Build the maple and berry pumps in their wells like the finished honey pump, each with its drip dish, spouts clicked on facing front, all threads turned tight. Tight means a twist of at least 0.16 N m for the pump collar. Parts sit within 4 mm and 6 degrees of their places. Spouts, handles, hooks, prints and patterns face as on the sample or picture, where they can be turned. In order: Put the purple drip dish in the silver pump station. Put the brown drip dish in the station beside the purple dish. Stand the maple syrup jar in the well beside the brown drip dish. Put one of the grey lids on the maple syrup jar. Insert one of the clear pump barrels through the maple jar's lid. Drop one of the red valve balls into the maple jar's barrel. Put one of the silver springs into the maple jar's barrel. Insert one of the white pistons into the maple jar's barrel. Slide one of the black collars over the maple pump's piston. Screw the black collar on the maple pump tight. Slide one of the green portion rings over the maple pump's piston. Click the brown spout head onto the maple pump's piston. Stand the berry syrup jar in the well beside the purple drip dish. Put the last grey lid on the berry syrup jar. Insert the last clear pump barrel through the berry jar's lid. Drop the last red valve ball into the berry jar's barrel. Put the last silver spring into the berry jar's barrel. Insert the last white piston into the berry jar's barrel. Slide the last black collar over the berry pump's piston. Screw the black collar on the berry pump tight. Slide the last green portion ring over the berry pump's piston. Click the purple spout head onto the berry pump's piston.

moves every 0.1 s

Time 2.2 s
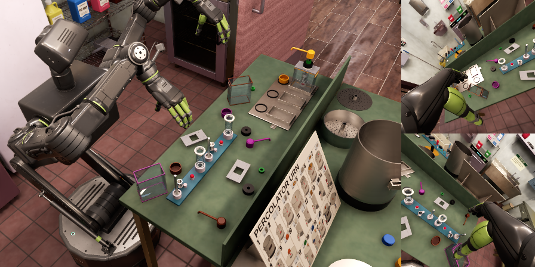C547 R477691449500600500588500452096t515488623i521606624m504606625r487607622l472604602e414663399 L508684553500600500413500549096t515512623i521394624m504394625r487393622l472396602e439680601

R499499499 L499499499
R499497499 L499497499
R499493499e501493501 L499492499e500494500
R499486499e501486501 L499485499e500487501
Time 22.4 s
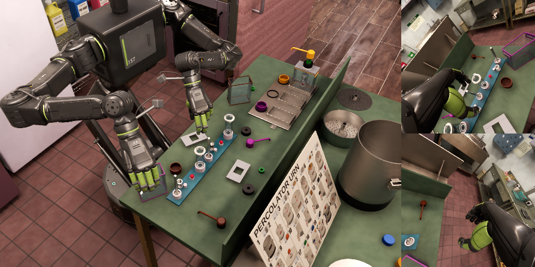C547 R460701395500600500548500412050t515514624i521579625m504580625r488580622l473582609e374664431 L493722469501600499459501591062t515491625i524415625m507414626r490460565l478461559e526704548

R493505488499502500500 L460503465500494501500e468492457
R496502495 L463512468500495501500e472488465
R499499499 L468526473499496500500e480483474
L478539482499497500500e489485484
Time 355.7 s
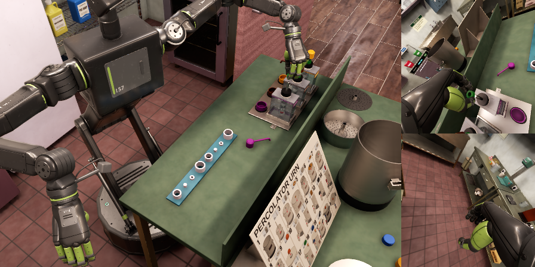C547 R429702346500600500530500405050t515514624i521579625m504580625r488580622l473582609e352664400 L585708524501600499475502597013t515468624i524440625m506439625r490457556l478459551e524660597

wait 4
L499500500
L499502500500501500500
L500503500500502500500
L500504500500503500500
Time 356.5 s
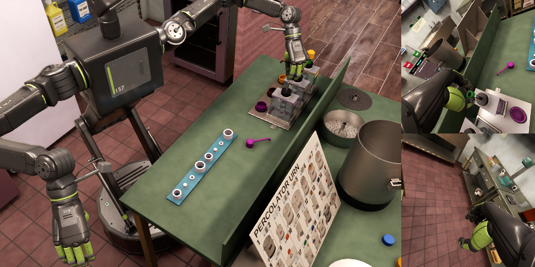C547 R429702346500600500530500405050t515514624i521579625m504580625r488580622l473582609e352664400 L585709524500600499477501597013t515468624i524440625m506439625r490457556l478459551e525660597

L499504500
L499504500500501500500
L499504500500501500500
L499504500
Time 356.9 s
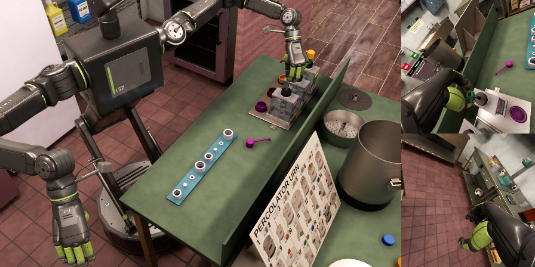C547 R429702346500600500530500405050t515514624i521579625m504580625r488580622l473582609e352664400 L585711524500600499479501598013t515468624i524440625m506439625r490457556l478459551e525661596

L499504500
L499505500
L499504500
L499503501
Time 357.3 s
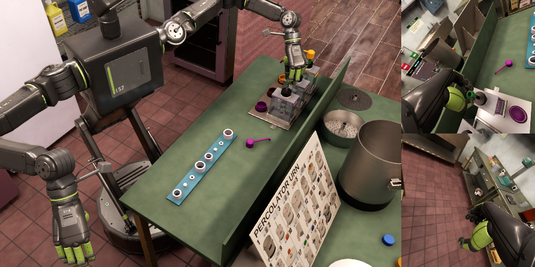C547 R429702346500600500530500405050t515514624i521579625m504580625r488580622l473582609e352664400 L585714524500600499479501598013t515468624i524440625m506439625r490457556l478459551e526661596

L499502501
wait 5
L498498500
hold
L499498500
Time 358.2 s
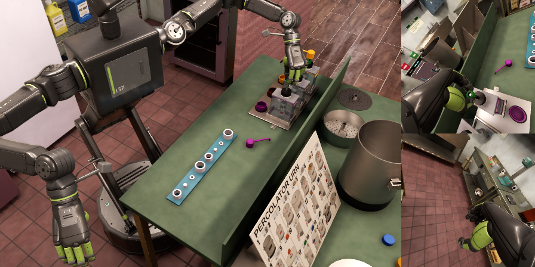C547 R429702346500600500530500405050t515514624i521579625m504580625r488580622l473582609e352664400 L585714524500600499479501598013t515468624i524440625m506439625r490457556l478459551e525661596

hold
hold
L499502500
L499504500500501500500
L499506500
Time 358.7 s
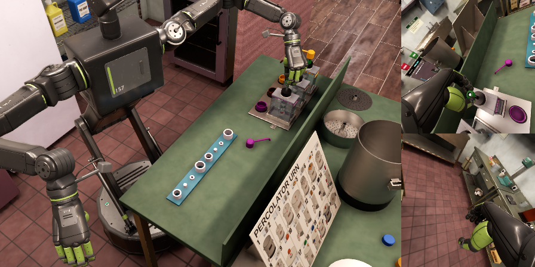C547 R429702346500600500530500405050t515514624i521579625m504580625r488580622l473582609e352664400 L585716524500600499479501598013t515468624i524440625m506439625r490457556l478459551e526662596

L499507500500501500500
L499507501500501500500
L499507501500501500500
L499507500
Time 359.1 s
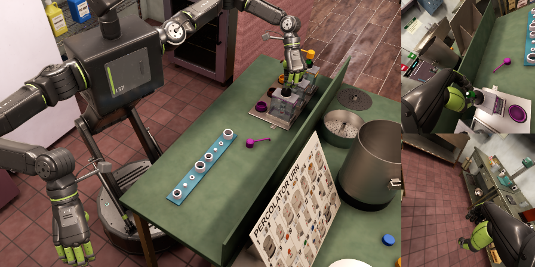C547 R429702346500600500530500405050t515514624i521579625m504580625r488580622l473582609e352664400 L585719524500600499481501598013t515468624i524440625m506439625r490457556l478459551e526662596

L499507500500501500500
L499507500
L499507500500501500500
L499506500
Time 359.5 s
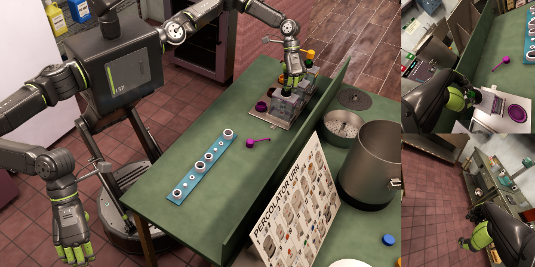C547 R429702346500600500530500405050t515514624i521579625m504580625r488580622l473582609e352664400 L585723524500600499482501598013t515468624i524440625m506439625r490457556l478459551e527663595

L499504500500501500500
L499502501
hold
hold
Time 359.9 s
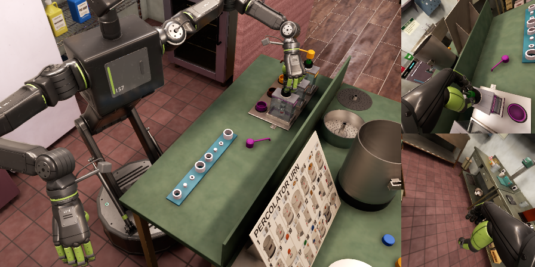C547 R429702346500600500530500405050t515514624i521579625m504580625r488580622l473582609e352664400 L585724524500600499483501599013t515468624i524440625m506439625r490457556l478459551e527664595

hold
Lt500495499i500502500m500503499
Lt500499500i500501500m500501500
Lt500502500i500498500m500498500
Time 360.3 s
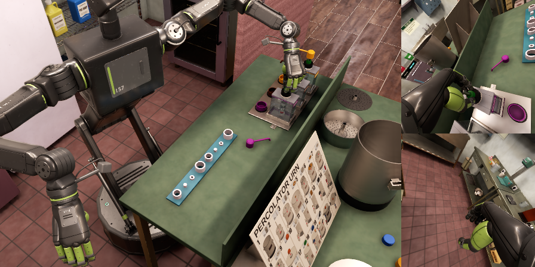C547 R429702346500600500530500405050t515514624i521579625m504580625r488580622l473582609e352664400 L585724524500600499483501599015t515469625i524440626m506439626r490457556l478459551e527664595

Lt500504500i500495500m500496500
Lt500509500i500490500m500490500r500501502l500501501
Li500491500m500492500r500500504l501502505
Lt500505500r500501504l500501504
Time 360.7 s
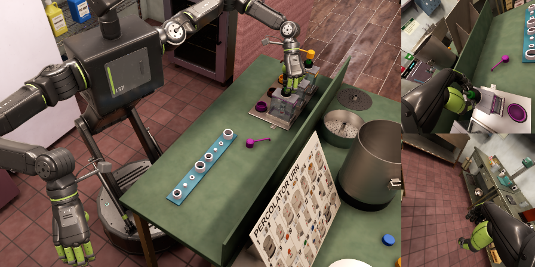C547 R429702346500600500530500405050t515514624i521579625m504580625r488580622l473582609e352664400 L585724524500600499483501599027t515475625i524433625m506432626r490458557l478459551e527664595

Lr500502507l501502504
Ll500501504
Lr500501504l501501504
L499495500t500499500r500500502l500499503
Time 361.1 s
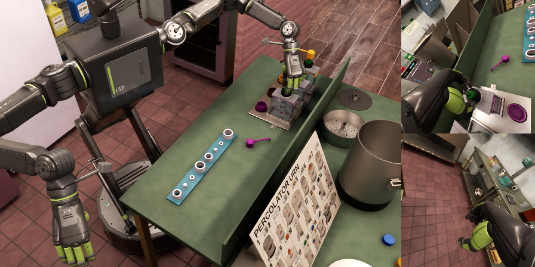C547 R429702346500600500530500405050t515514624i521579625m504580625r488580622l473582609e352664400 L585724524500600499483501599034t515478625i524429625m506429626r490460565l478461558e527664595

L499489500m500501500l501500502
L496480497500501499500r500500501
L492471492499503499500
L483477484499507500500t500508500i500492500m500492500
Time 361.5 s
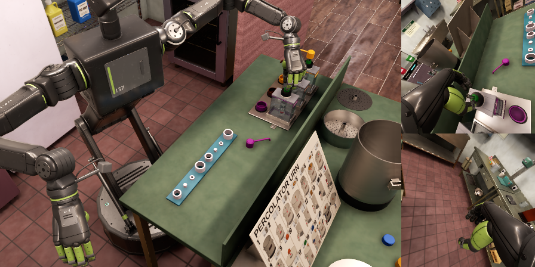C547 R429702346500600500530500405050t515514624i521579625m504580625r488580622l473582609e352664400 L585718523500600499484501599033t515477625i524429625m506430626r490460566l479461560e526663596

L473497473500512500500
L467516466500515500500i500494500
L467524466500515500500
L468527467500514500500
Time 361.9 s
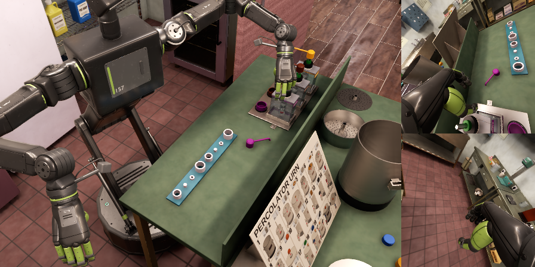C547 R429702346500600500530500405050t515514624i521579625m504580625r488580622l473582609e352664400 L572721509500600499505501600048t515484625i524422625m506422626r490460566l479461560e530667592

L467528467500514500500
L467528468500514500500
L468529468500514500500
L470530470499514500500
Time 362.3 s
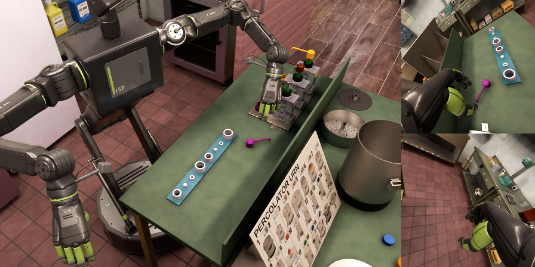C547 R429702346500600500530500405050t515514624i521579625m504580625r488580622l473582609e352664400 L558734494500600499526501597048t515485625i524422625m506422626r490460566l479461560e536677585

L472532473499512500500
L478532479500509500500
L484530486500507500500
L492523492
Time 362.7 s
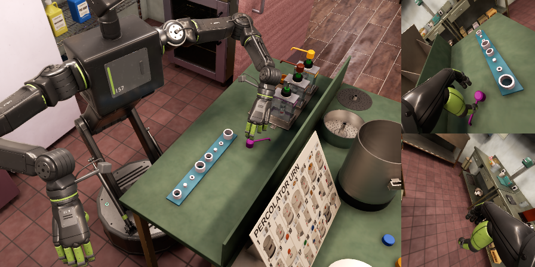C547 R429702346500600500530500405050t515514624i521579625m504580625r488580622l473582609e352664400 L549746485500600499539501592048t515485625i524422625m506422626r490460566l479461560e540688577

L496515497
L498508500500501500500
hold
hold
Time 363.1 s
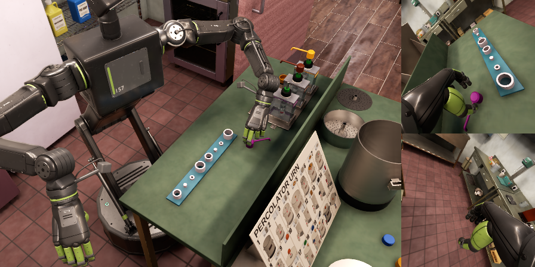C547 R429702346500600500530500405050t515514624i521579625m504580625r488580622l473582609e352664400 L548753484500600499542501591048t515485625i524422625m506422626r490460566l479461560e540690575

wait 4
L500499501
hold
hold
hold
L500504500t500494499i500502500m500502499
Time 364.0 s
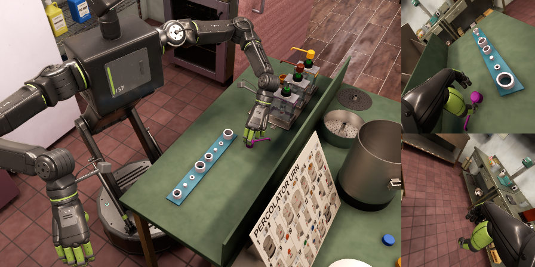C547 R429702346500600500530500405050t515514624i521579625m504580625r488580622l473582609e352664400 L548753484500600499542501591048t515484625i524422625m506422626r490460566l479461560e540690575

L500510501499500499500t501487498i499505499m500506498r500500498l500499498
L500514501t500494499i500502499m500502499r500500499l500499500
L500514501t501489498i499505499m500505499r500500498l500499498
L499512500t499505501i500500501m500500501r500500501l500500501
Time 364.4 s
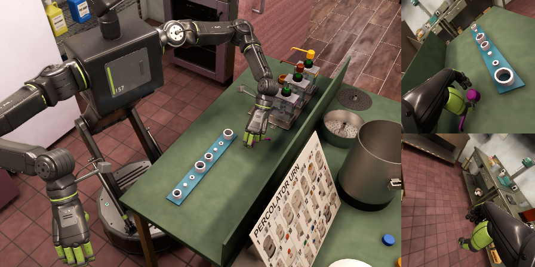C547 R429702346500600500530500405050t515514624i521579625m504580625r488580622l473582609e352664400 L548759483501600498542502591032t516473623i523427624m506427624r490460564l479460558e540692575

L499510501
L499505501
hold
L499499500500500500500
Lt500495500i500506500m500505500
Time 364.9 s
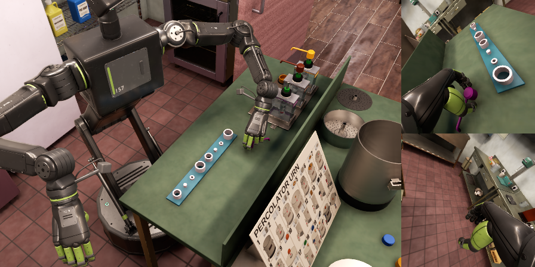C547 R429702346500600500530500405050t515514624i521579625m504580625r488580622l473582609e352664400 L548761483500600498542502591040t515480624i523425626m506426625r490460566l479461560e540694574

hold
Lt500495500i500506500m500505500
Lt500496500i500506500m500505500
Lt500496500i500506500m500505500
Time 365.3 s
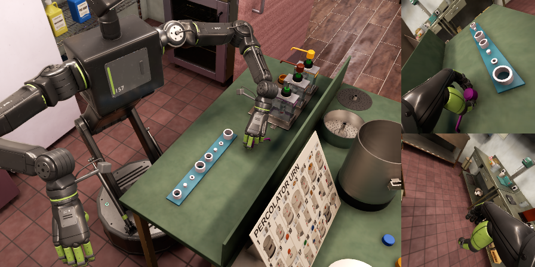C547 R429702346500600500530500405050t515514624i521579625m504580625r488580622l473582609e352664400 L548761483500600498542501591028t515475624i523432626m506432625r490460566l479461560e540694574

Lt500501500i500504500m500505500
L500499501t501494499i500504499m500502499
Lt502481495i499509497m500507497r500500498l500500498
Lt503469489i498514495m500511495r500500497l501500497
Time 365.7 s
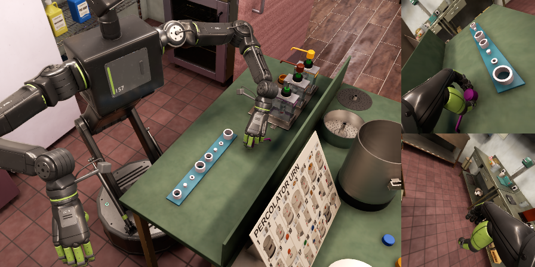C547 R429702346500600500530500405050t515514624i521579625m504580625r488580622l473582609e352664400 L548761483500600498542501591026t515475625i524435626m506434625r490460566l479461560e540694574

Lt504467487i498516494m499514494
Lt504467487i498517494m499515494r500500497l501499497
Lt504469488r500500497
Ll500500498
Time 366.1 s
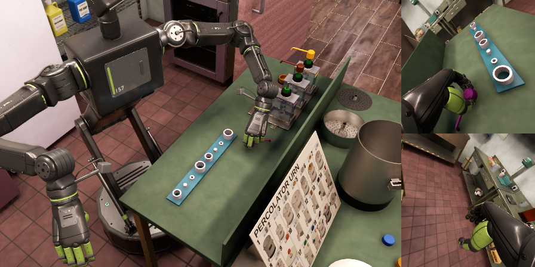C547 R429702346500600500530500405050t515514624i521579625m504580625r488580622l473582609e352664400 L548761483500600498542501591022t515472624i525436625m506435625r490460562l479460556e540694574

Lr500500497l500500498
hold
L499498501r500499497l500499498
L499493500
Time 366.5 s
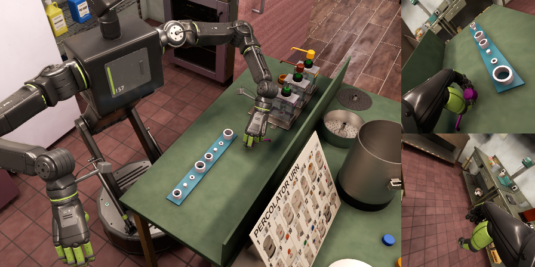C547 R429702346500600500530500405050t515514624i521579625m504580625r488580622l473582609e352664400 L548761484500600498542501591022t515472624i525436625m506435625r490459558l479459553e540693574

L500485500
L500472500i496516494r500499499l500499498
L500460501
L500452501500498500500
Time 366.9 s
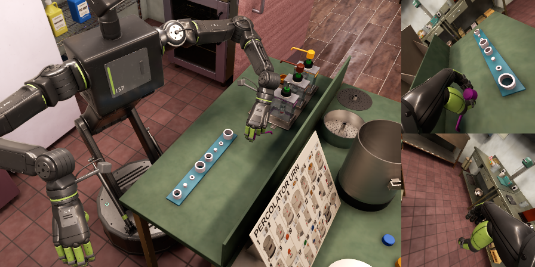C547 R429702346500600500530500405050t515514624i521579625m504580625r488580622l473582609e352664400 L548747484501600498541501591022t515472624i523436625m505435625r490458557l478458551e540689576

L502450504500495501500t504468487r499499499
L507455509500486501500
L513464514500477500500
L515473517500474500500
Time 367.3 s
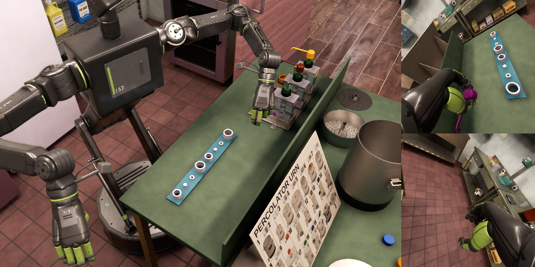C547 R429702346500600500530500405050t515514624i521579625m504580625r488580622l473582609e352664400 L551731487501600498522501597022t515472624i523436625m505435625r490458556l478458551e538680583

L516479518500473500500
L516483518500472501500
L515485517500473501500
L515487517500473500500
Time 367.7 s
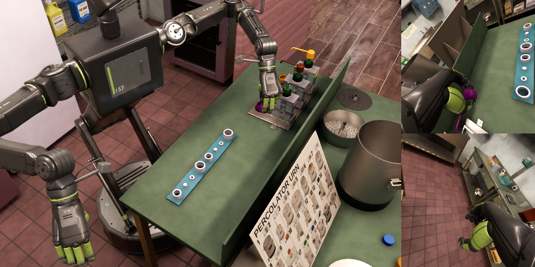C547 R429702346500600500530500405050t515514624i521579625m504580625r488580622l473582609e352664400 L559723496500600499476501597022t515472624i523436625m505435625r490458556l478458551e532669591

L515487517500472500500e488487513
L515487517500472500500e490491510
L515488517500473500500e492489506
L515488518500473500500e493491505
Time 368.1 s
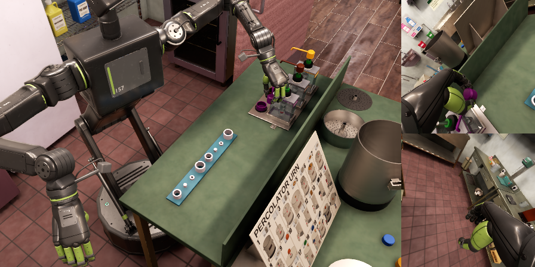C547 R429702346500600500530500405050t515514624i521579625m504580625r488580622l473582609e352665400 L566718503501600499439501579022t515472624i523436625m505435625r490458556l478458551e527663595

L515488518501472500500e496495503
L515487517500472500500
L515488517500473500500
L515488517500472500500
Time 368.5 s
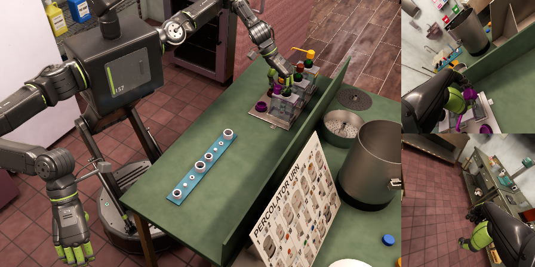C547 R429702346500600500530500405050t515514624i521579625m504580625r488580622l473582609e352664400 L572713510501600499415501552022t515472624i523436625m505435625r490458556l478458551e526661596

L515488517501472500500
L516488517501473500500
L515488517500473500500
L514489516500473500500
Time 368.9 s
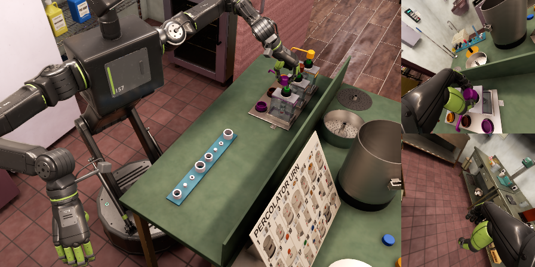C547 R429702346500600500530500405050t515514624i521579625m504580625r488580622l473582609e352665400 L580708518501600500400501507022t515472624i523436625m505435625r490458556l478458551e528664594

L514489515500475500500
L512491513501479500500
L509492511501484499500
L505494508500489499500
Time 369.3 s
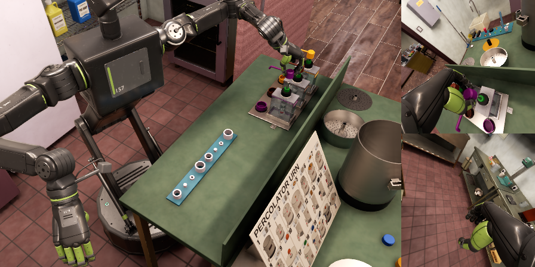C547 R429702346500600500530500405050t515514624i521579625m504580625r488580622l473582609e352665400 L585705523501600500402501478022t515472624i523436625m505435625r490458556l478458551e533670589

L503496505500493500500
L500498502
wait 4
L499499501
hold
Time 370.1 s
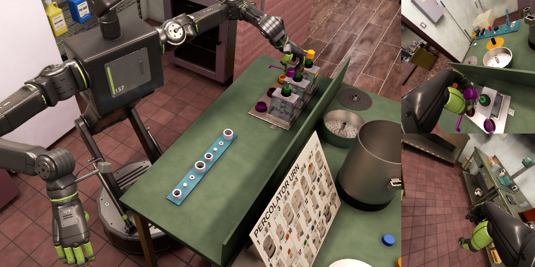C547 R429702346500600500530500405050t515514624i521579625m504580625r488580622l473582609e352665400 L586704524501600500403501474022t515472624i523436625m505435625r490458556l478458551e534671588

hold
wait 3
L499502500500499502500
L499506500501500504500
L499510499501500503500
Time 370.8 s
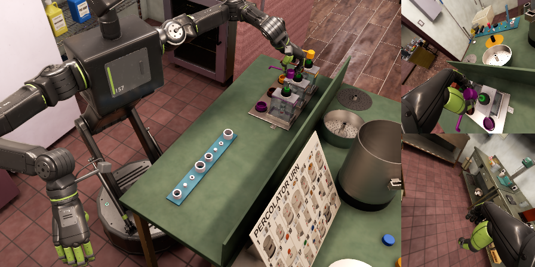C547 R429702346500600500530500405050t515514624i521579625m504580625r488580622l473582609e352665400 L586706524497600501403498474022t515472624i523436625m505435625r490458556l478458551e534672588

L499512499500500502500
L499510500
L499506501
hold
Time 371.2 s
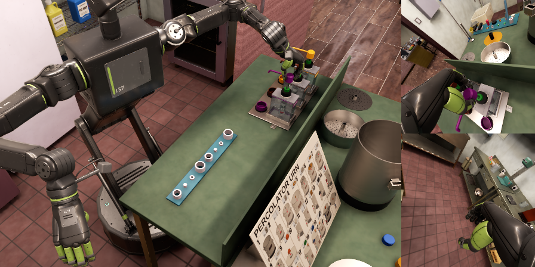C547 R429702346500600500530500405050t515514624i521579625m504580625r488580622l473582609e352665400 L586710524496600501404496474022t515472624i523436625m505435625r490458556l478458551e534672588

Lt503469487
hold
hold
L499500501
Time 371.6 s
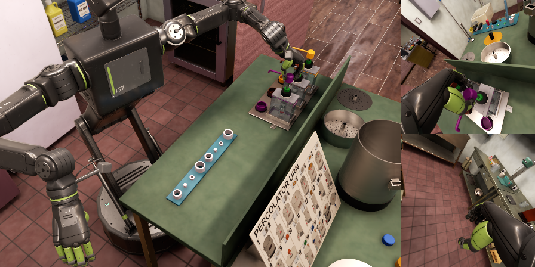C547 R429702346500600500530500405050t515514624i521579625m504580625r488580622l473582609e352665400 L586710524496600501404496474022t514472624i523436625m505435625r490458556l478458551e534672588

L499501501
L499501501
L499501500
L499501500
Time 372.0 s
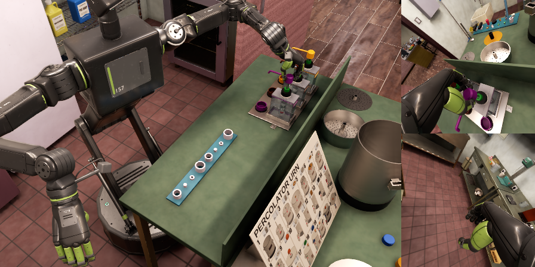C547 R429702346500600500530500405050t515514624i521579625m504580625r488580622l473582609e352665400 L586711524496600501404496474022t514472624i523436625m505435625r490458556l478458551e534672588

L499501500
L499501501
L499503501
L499503501
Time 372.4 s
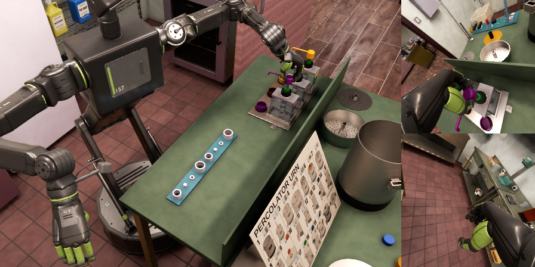C547 R429702346500600500530500405050t515514624i521579625m504580625r488580622l473582609e352665400 L586713524496600501404496474022t514472624i523436625m505435625r490458556l478458551e534672588

L499503501
hold
hold
L499501500
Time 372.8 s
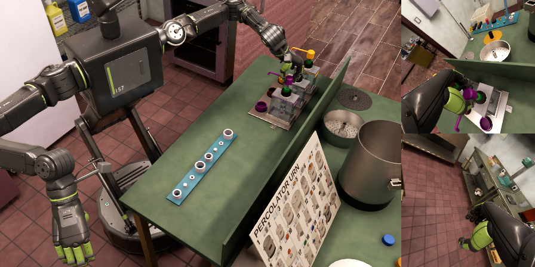C547 R429702346500600500530500405050t515514624i521579625m504580625r488580622l473582609e352665400 L586713524496600501404497474022t514472624i523436625m505435625r490458556l478458551e534672588

hold
hold
L499502500t504467487i498518494m500515494
L499503500
